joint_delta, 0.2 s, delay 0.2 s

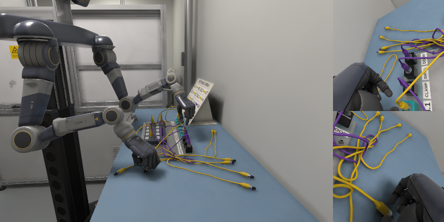R joints 74 19 -90 101 4 -67 26, 475 -193 10, 0 0 -100, 100 -6 0, 10, tips 17 29 106, 18 65 108, 6 43 74, -10 40 66, -21 39 59. L joints -7 32 9 82 21 -85 -40, 569 116 103, 2 -2 -100, -74 67 -3, 9, tips 15 -30 124, 15 -64 125, 7 -43 74, -10 -40 66, -21 -39 59. Torso joints 669. Base. Camera 715 -768 405, -25 93 -26, 97 26 -1

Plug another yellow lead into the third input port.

R521490481483491523496499t500500500i500500500m500500500r500500500l500501500 L500500500500500500500499t500500500i500500501m500500500r500500500l500500500 B500500500
